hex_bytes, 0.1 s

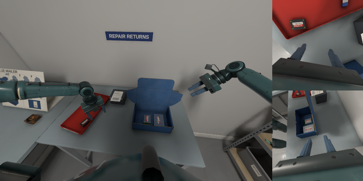R 333 357 411, -66 74 9, 13 0 99, 40. L -244 490 346, 2 100 1, 79 -2 61, 75. Base. Head 7 40. Camera 581, 0 65 76, 100 0 0

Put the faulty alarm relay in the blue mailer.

800800800800800800A1F8D570184080080C6FA508800800800800800
